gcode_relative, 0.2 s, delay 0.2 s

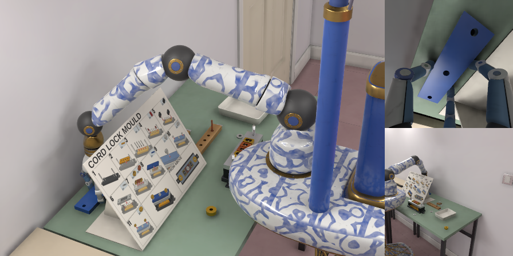R 615 190 16, 1 0 -100, -100 -1 -1, 73, tips 0 -40 149, 40 27 147, -37 26 147. Base. Camera -340 1253 1209, 41 -71 -57, -88 -47 -5

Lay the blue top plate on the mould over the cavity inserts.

G91 G1 X0.0 Y0.0 Z13.3 A0.0 B0.0 C0.0 S57.6
